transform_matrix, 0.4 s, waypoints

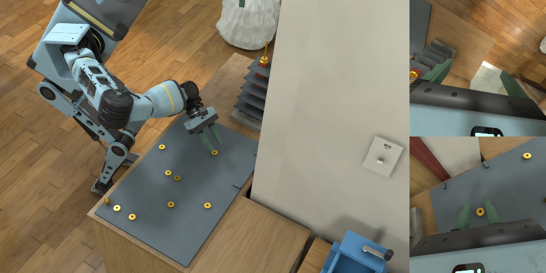R 593 -308 820, 63 -37 -68, -50 -87 0, 31. L 566 162 1130, 0 0 -100, 0 100 0, 110. Base. Camera 854 -1401 2143, -17 64 -75, 96 29 2
right matrix: 0.591 -0.500 0.633 0.593 -0.341 -0.866 -0.366 -0.308 0.731 0.000 -0.682 0.820; gripper: 0.031
left matrix: -1.000 0.001 0.000 0.566 0.001 1.000 -0.001 0.162 0.000 -0.001 -1.000 1.130; gripper: 0.110
base: 0.000 0.000 0.000

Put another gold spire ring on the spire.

right matrix: 0.591 -0.501 0.633 0.593 -0.342 -0.866 -0.366 -0.306 0.731 0.000 -0.683 0.782
left matrix: -1.000 0.001 -0.001 0.566 0.001 1.000 -0.001 0.162 0.001 -0.001 -1.000 1.130
